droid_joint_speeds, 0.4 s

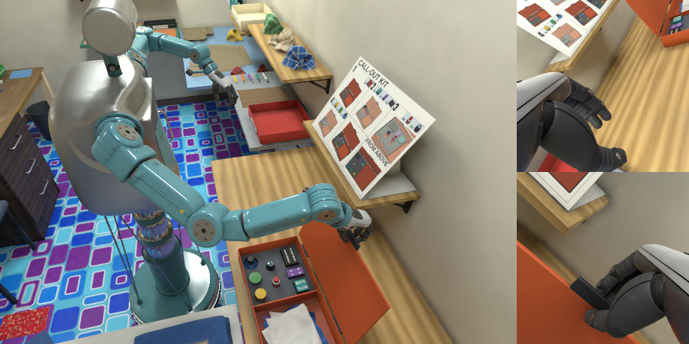R joints 51 39 -5 64 42 -75 -14, 603 -481 291, 6 1 -100, 100 3 6, 13, tips 15 33 124, 21 59 125, 4 64 125. L joints 49 88 -51 131 89 -43 2, 372 271 318, 3 -13 -99, -76 64 -11, 39, tips 15 -20 124, 21 -74 125, 4 -74 126. Torso joints 425. Base. Camera 234 -949 1012, 17 73 -66, 97 -23 0

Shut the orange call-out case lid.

[-0.12, 0.05, 0.05, 0.18, 0.02, -0.02, 0.05, 0.85, 0.000, -0.007, 0.004, 0.000, 0.010, 0.005, 0.000, -0.003, 0.002, 0.00, 0.00, 0.00, 0.00, 0.00, 0.00, 0.00, 0.59, 0.000, 0.000, 0.000, 0.000, 0.000, 0.000, 0.000, 0.000, 0.000, 0.000, 0.000, 0.000, 0.000]
